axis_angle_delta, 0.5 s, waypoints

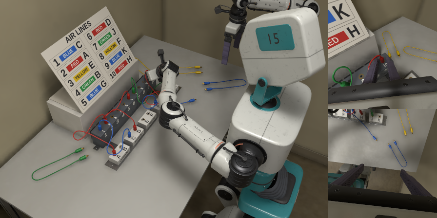R 307 -317 304, 0 0 -100, 0 -100 0, 128. L 664 -202 108, 65 -36 -67, -49 -87 0, 27. Base. Camera -19 857 1173, 34 -60 -72, -87 -50 1

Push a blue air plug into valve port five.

right position: 0.0 0.0 0.0
left position: -8.6 5.7 5.2; rotation: 0.46 0.89 0.02 1.6; gripper: 2.7
base: 0.0 0.0 0.0
